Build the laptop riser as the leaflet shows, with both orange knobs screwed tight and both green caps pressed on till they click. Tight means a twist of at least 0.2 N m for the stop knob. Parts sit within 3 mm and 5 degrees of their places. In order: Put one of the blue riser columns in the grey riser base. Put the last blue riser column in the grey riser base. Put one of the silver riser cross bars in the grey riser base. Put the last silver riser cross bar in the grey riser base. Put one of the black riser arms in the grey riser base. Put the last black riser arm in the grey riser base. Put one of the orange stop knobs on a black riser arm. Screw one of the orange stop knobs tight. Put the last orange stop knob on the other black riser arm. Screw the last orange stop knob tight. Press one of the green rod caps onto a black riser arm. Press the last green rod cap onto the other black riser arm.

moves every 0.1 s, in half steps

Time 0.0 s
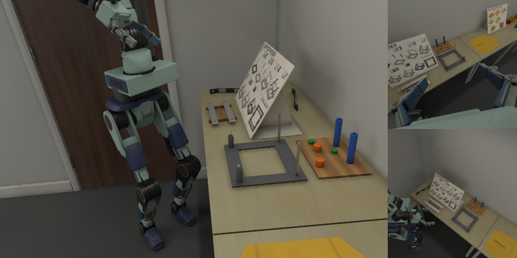C527 R456544494567563461464481409138e406466603

hold
E500495
E500482
E500463
E500440
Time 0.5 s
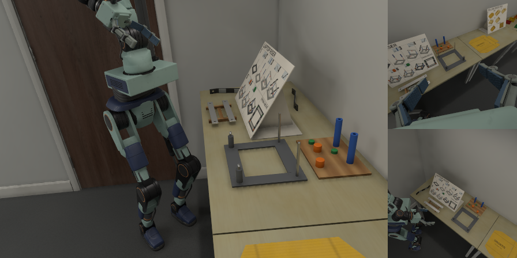C527 R456544494567563461464481409138e406466603

E500418
E509405
E555431
E603461
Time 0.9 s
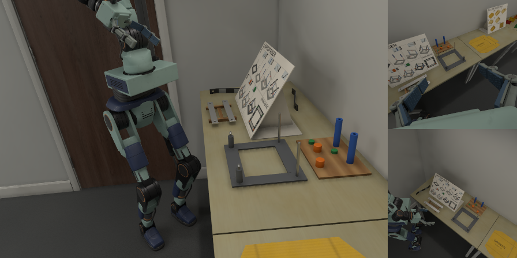C527 R455544494567563461464481409138e406466603

E643486
E664496
E677499
E684500
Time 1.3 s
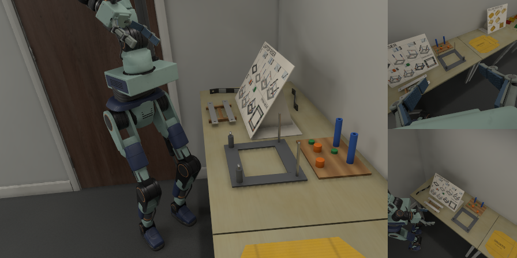C527 R455544494567563461464481409138e406466603

E686500
E685500
E679500
E634537
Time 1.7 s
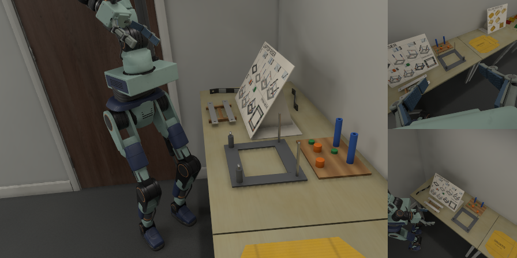C527 R455544494567563461464481409138e406466603

E578582
E532613
E510617
E503605
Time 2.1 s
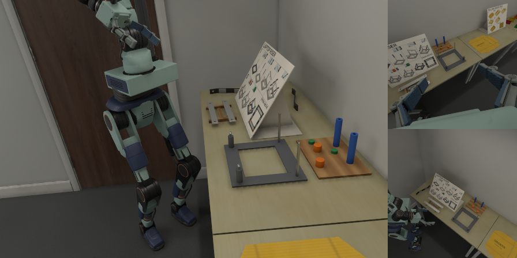C527 R455544494567563461464481409138e406466603

E501585
E500563
E500539
hold
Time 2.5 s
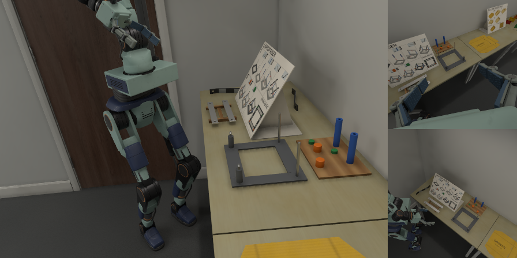C527 R455544494567563461464481409138e406466603

hold
hold
hold
hold
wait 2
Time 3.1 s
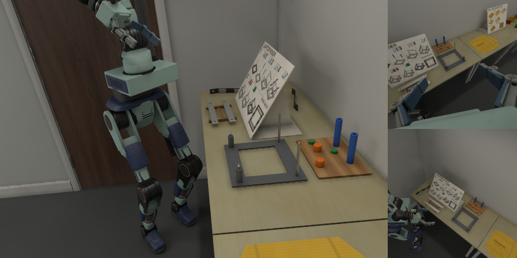C527 R455544494567563461464481409138e406466603

B505499500
B517496500
B533492500
B545489500
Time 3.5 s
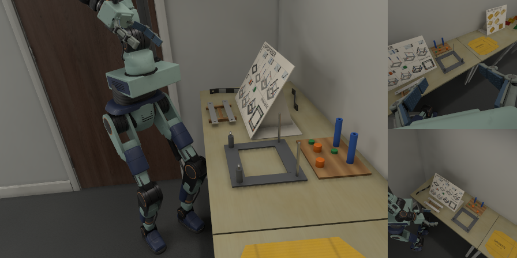C527 R460543486567563460464481409138e409466597

B553488500
B555487500
B552488500
B544490500
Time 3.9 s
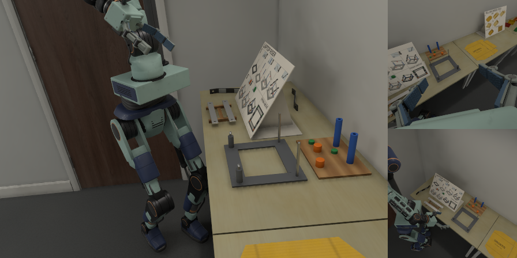C527 R470544467567563461464481409138e420466576

B531493500
B516496500
hold
hold
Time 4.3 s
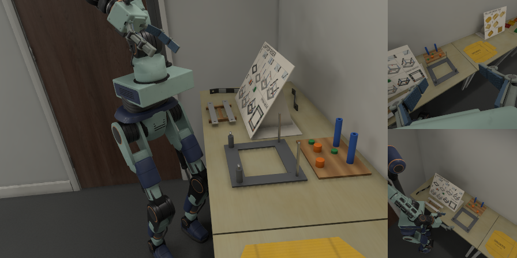C527 R474544459567563461464481409138e425466568

hold
hold
hold
hold
R521512500502496499496
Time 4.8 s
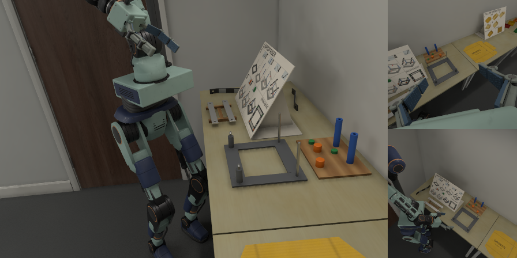C527 R474544459567563461464481409138e424466568

R544526499502494499488
R566542499503490497500
R579548499503488497490
R589554498503486497500
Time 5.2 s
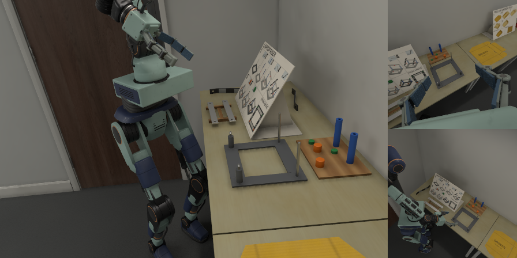C527 R484550459570563466469483406124e427463557

R594556499503486497490
R592556499505486496500
R592556499505486496490
R594556499503484495500
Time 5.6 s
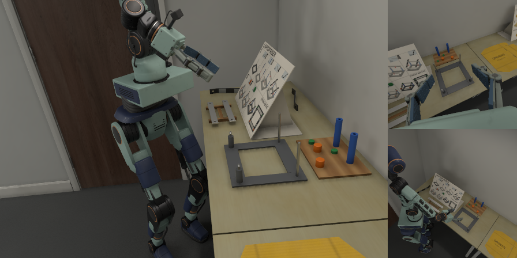C527 R507564458575563477481488403105e443460538

R594554499503484495489
R594554499503486495500
R592554499503486495489
R594556499505486494500
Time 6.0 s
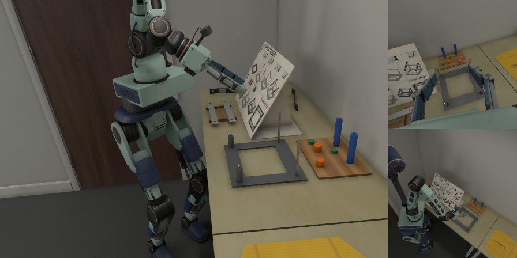C527 R524574458578561487490490401092e466464522

R594554499505486494490
R594554499505486496500
R594554499503486497490
R594556499503486495500
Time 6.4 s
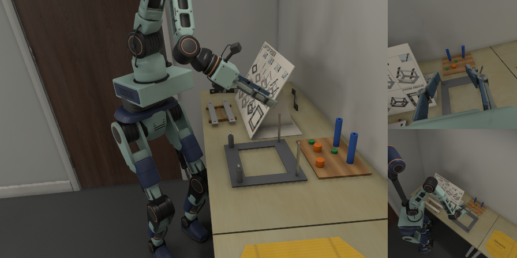C527 R547588458580560499502495400073e484475510

R594554501505486494489
R592554499505486494500e568566463
R594554499503486495490
R594554499503486497500
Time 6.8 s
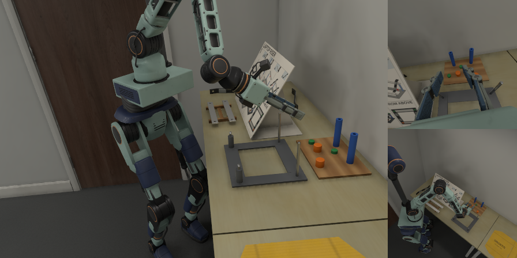C527 R567600457582557510514498401056e498489501

R592554499505486496494
R584550502503488497500
R575544505501492496500
R559532507
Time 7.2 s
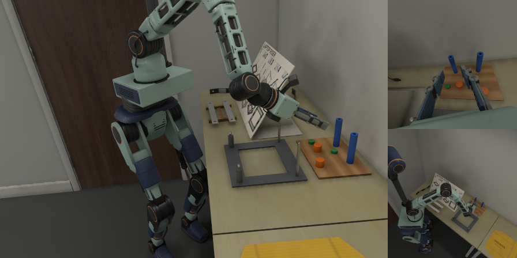C527 R585611458581555519523500403050e508503496

R542526506
R522512504
hold
R500498500500500500500
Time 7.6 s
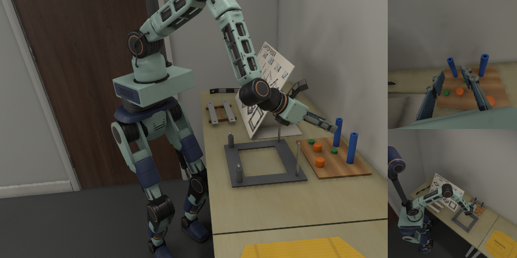C527 R590614458582554519523500403050e510507495

hold
hold
R513510502e512514505
R526520505502500501500
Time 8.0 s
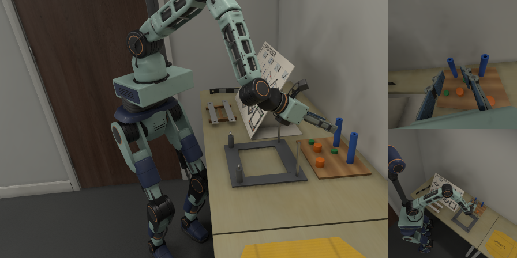C527 R591614459582554519523500403050e511508496

R533526507
R531522507
R529520506
R527518506
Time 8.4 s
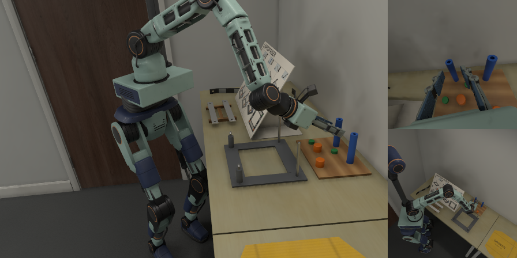C527 R598620460581555520523501403050e514514496

R523516508
R521514506
R511510503
hold
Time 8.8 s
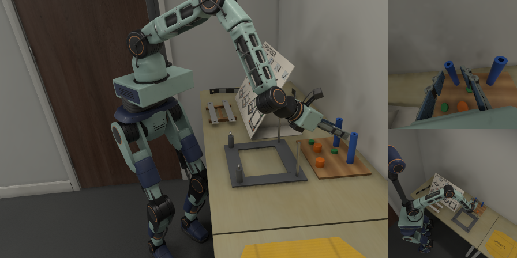C527 R602623461581555520523501403050e516517496

hold
R500498500500500500460
R500500500500500500460
R500500500500500500460
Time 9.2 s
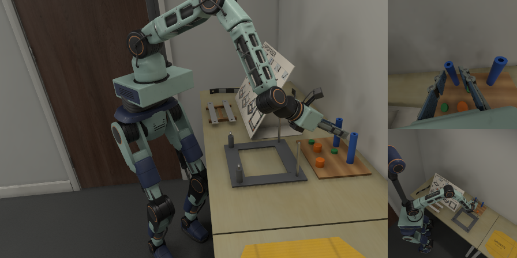C527 R602623461581555520523501403034e516517496

R499500498500500500460
hold
R500500500
hold
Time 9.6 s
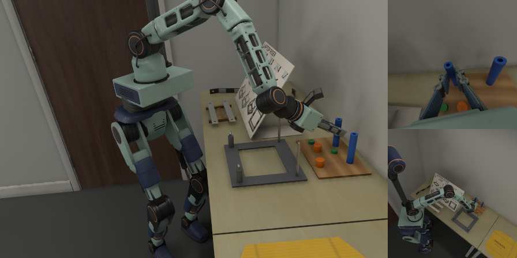C527 R602623461581555520523501403017e516517496

hold
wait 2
R500480500
R499458498
R498442499
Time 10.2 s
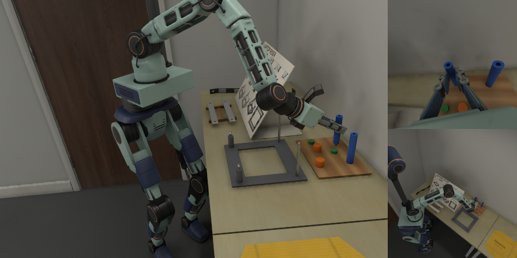C527 R602618461581555520523501403017e515514497

R494436502e487454521
R490420503e483444526
R487408504e475438527
R476404505500492500500e467440521
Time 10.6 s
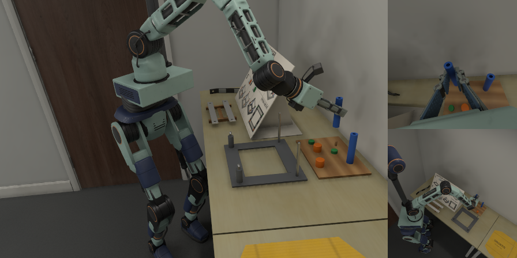C527 R600602461581555519523501403017e511502502

R463408509500482500500e464448511
R448436514502470499500e470472492
R434464518502460499500
R428486518502456499500
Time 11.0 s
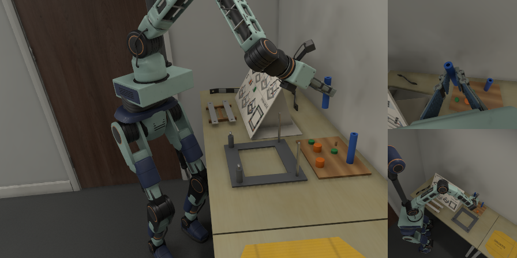C527 R590587464576555535541501409017e504494502

R430496517502454499500
R431502519502454499500
R432504518499458498500
R434510518499466498500
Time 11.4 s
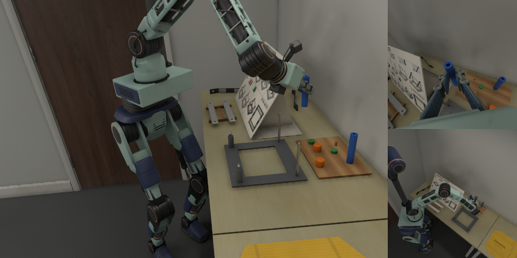C527 R577586468564555554565501424017e502498495

R436516517500476500500
R448520514502486501500
R461518510e499502498
R478512504500498500500
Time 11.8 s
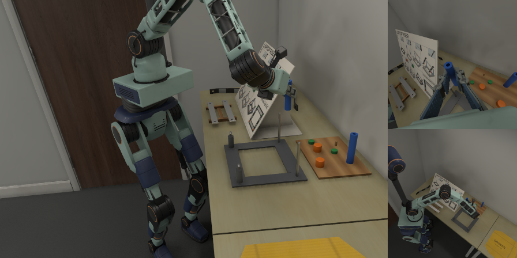C527 R564589471555554563575501434017e501499492

hold
hold
R500500500
hold
hold
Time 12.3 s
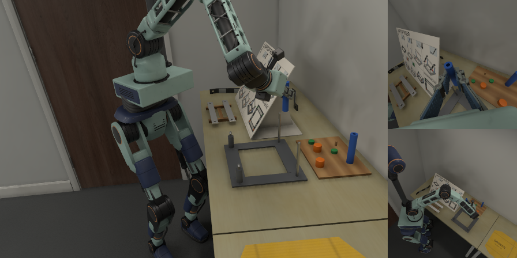C527 R562590471555554564576500434017e501499492

R491504511499500502500
R482510522
R484514522
R490514514499500502500
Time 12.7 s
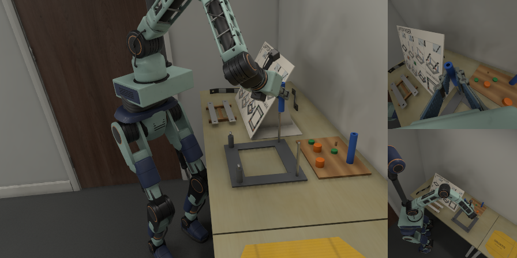C527 R560592475555555563575501434017e500497494

R495514506
R499516502
R500522500
R501530502
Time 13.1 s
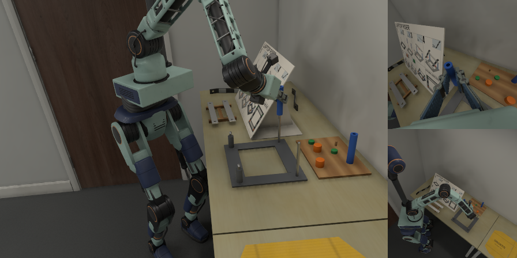C527 R559596475554556563575501434017e501498494

R500546500
R500564500
R500574500e521550479
R498576501e521552481
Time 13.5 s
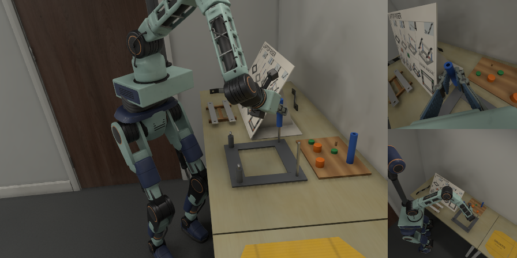C527 R559606475554556563576501435017e504506490

R498570501
R498562501
R500546500
R501532502
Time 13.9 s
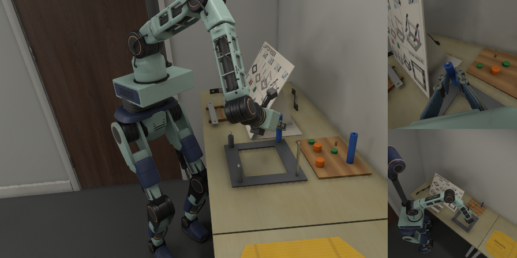C527 R559622475554556563576501434017e507515486

R498516501
hold
hold
R498508501498500501528
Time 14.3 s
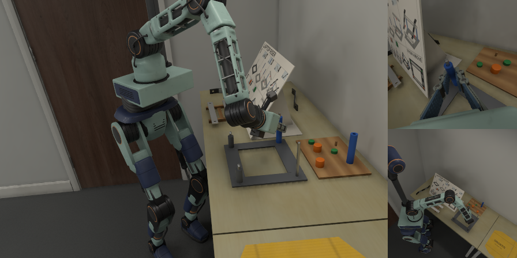C527 R559623475554555563576501434017e507516485

hold
hold
hold
hold
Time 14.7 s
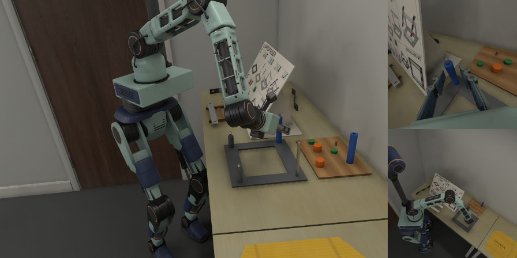C527 R559624475554556563576500434045e507516485

hold
hold
hold
R490486486
R479470471500502500500
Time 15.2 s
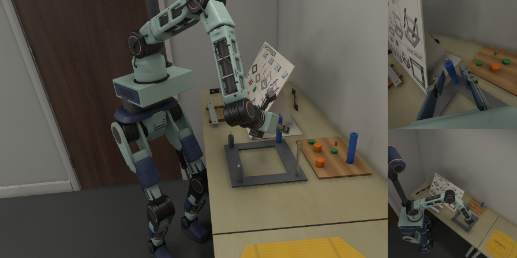C527 R558623475554556563576500434045e506515485

R478446461500508500500
R488430462502514499500
R508424466502524499500e481444520
R526430469500534500500
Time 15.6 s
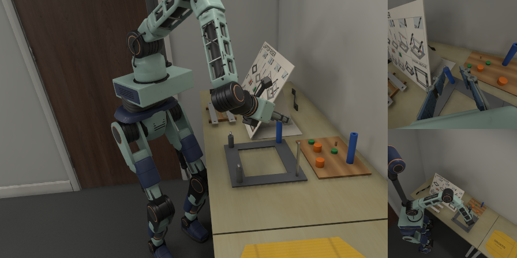C527 R557607466563556554565500424045e501506486

R536458474500540500500
R536484472500542500500
R537498472502542499500
R540500473499542498500
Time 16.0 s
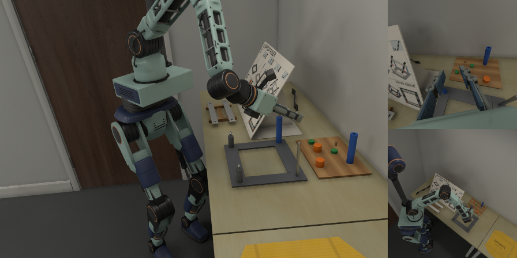C527 R565603460577555533539501408045e499498492

R539500471499542498500
R537500472500544500500e507482531
R536500472500544500500
R537500472498544501500
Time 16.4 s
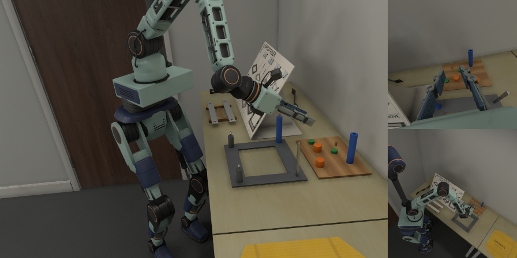C527 R573603453583555507508500400045e500494497

R537500470498542501500
R536502472500542500503
R536512472499542498503
R536524474498542499505
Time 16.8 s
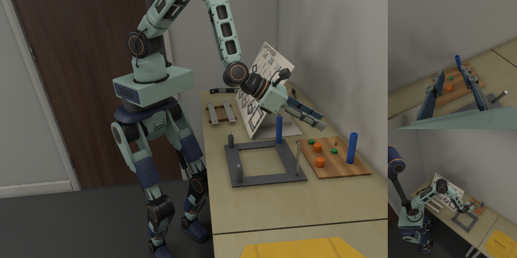C527 R581605447582554481477501403048e503492503

R539542476498536501500
R541550475498526501500
R539542478498514501500
R531528484500506500500
